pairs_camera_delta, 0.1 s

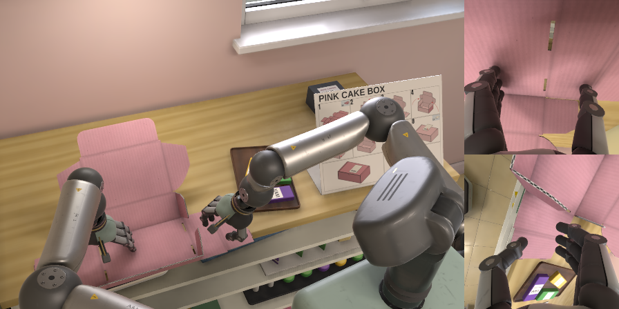R -28 186 1276, -35 46 81, -69 -71 11, 47, tips 0 -33 145, 23 32 147, 0 31 147, -23 31 146. L -335 242 1273, -8 58 81, -93 24 -26, 126, tips 0 76 145, 23 -74 146, 0 -74 146, -23 -74 146. Base. Camera 1920, 3 -75 -67

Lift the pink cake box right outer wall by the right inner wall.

R: position x=+25 y=+20 z=-23 rotation rx=+11.5 ry=-9.1 rz=-14.4 grip=+1 thumb thumb_x=+0 thumb_y=+0 thumb_z=+0 index index_x=+0 index_y=+0 index_z=-1 middle middle_x=+0 middle_y=+0 middle_z=+0 ring ring_x=+0 ring_y=+1 ring_z=+0 | L: position x=-2 y=+11 z=+5 rotation rx=-0.5 ry=-0.1 rz=+0.6 grip=-9 thumb thumb_x=+0 thumb_y=-8 thumb_z=+3 index index_x=+0 index_y=+19 index_z=+5 middle middle_x=+0 middle_y=+0 middle_z=+0 ring ring_x=+0 ring_y=+0 ring_z=+0 | base forward=+0 left=+0 turn_left=+0.0
